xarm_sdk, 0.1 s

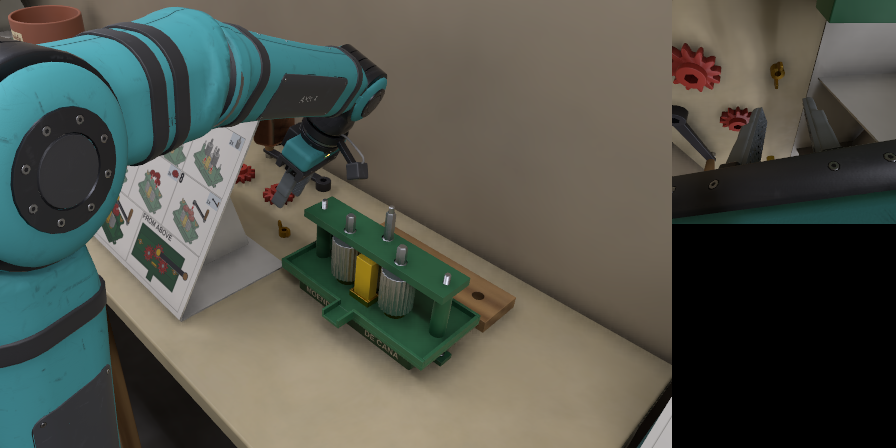R 529 362 84, -23 35 -91, -92 -39 8, 40. Base. Camera 88 -318 591, 51 64 -57, 80 -60 4
arm.set_servo_cartesian([528.5, 361.7, 84.1, 175.0, 24.4, -69.3])
arm.set_gripper_position(308)
base.move(0.0, 0.0, 0.0)

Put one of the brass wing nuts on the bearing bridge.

arm.set_servo_cartesian([525.4, 369.7, 52.3, 174.4, 25.3, -62.5])
